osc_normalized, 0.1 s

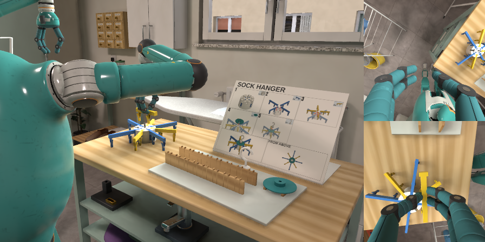R 431 -291 161, -4 3 -100, -84 53 5, 4, tips 0 -11 145, 12 10 146, -12 10 147. L 491 128 386, 0 0 -100, 0 -100 0, 30, tips 0 24 146, 12 -23 147, -12 -23 147. Base. Camera -675 -609 453, 95 15 -28, 16 -99 0

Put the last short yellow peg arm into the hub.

[0.105, 0.141, -0.002, 0.007, 0.019, 0.170, 1.00, 0.000, 0.000, 0.000, 0.000, 0.000, 0.000, 0.000, 0.000, 0.000, 0.000, 0.000, 0.000, 0.000, 0.000, 0.000, 0.53, 0.000, 0.000, 0.000, 0.000, 0.000, 0.000, 0.000, 0.000, 0.000, 0.000, 0.000, 0.000]
